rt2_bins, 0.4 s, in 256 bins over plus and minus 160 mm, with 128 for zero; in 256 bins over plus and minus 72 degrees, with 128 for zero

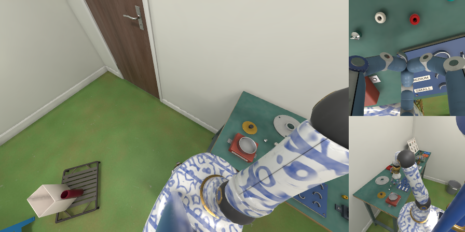R 386 -183 58, 1 1 -100, -73 -69 -1, 2, tips 0 -10 133, 7 5 133, -7 5 132. Base. Camera -6 189 625, 40 28 -87, 58 -82 0

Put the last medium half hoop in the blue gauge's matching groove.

0 74 65 125 128 129 70 255 128 128 128 128 128 128 128 128 128 128 128 128
